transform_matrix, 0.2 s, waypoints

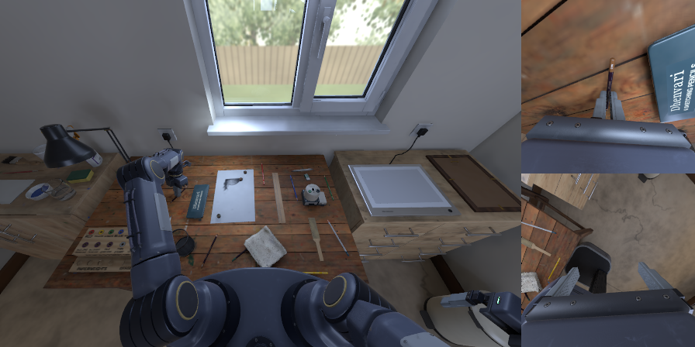R 32 -469 283, 0 0 -100, -77 -64 0, 110. L 550 433 16, -30 17 -94, -49 -87 0, 7. Base. Head 0 50. Camera 49 0 780, 64 0 -77, 0 -100 0
right matrix: 0.644 -0.765 0.002 0.032 -0.765 -0.644 0.000 -0.469 0.002 -0.002 -1.000 0.283; gripper: 0.110
left matrix: 0.818 -0.489 -0.303 0.550 -0.459 -0.872 0.169 0.433 -0.347 0.001 -0.938 0.016; gripper: 0.007
base: 0.000 0.000 0.000
head: 0.000 0.871

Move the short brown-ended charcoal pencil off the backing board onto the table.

right matrix: 0.645 -0.764 -0.002 0.032 -0.764 -0.645 0.000 -0.469 -0.001 0.001 -1.000 0.283
left matrix: 0.821 -0.484 -0.302 0.550 -0.454 -0.875 0.169 0.434 -0.346 -0.001 -0.938 0.017; gripper: 0.022
base: 0.000 0.000 -0.001
